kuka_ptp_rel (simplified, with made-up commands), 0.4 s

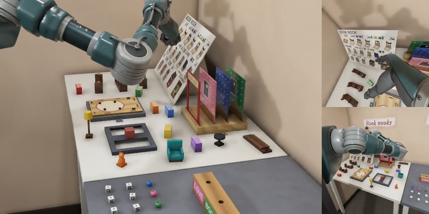R joints 49 50 -39 104 64 -68 87, 612 -125 1062, 7 76 -65, 85 -39 -36, 96, tips 15 -11 123, 23 106 124, 6 106 125, -10 40 66, -21 39 60. Torso joints 747. Base. Camera -440 -1279 1462, 62 67 -40, 74 -68 1

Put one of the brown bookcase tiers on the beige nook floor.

PTP_REL {A1 17.33, A2 -15.01, A3 -20.39, A4 -7.34, A5 -0.02, A6 -8.02, A7 5.84}
SET_torso({t1 -2.2})
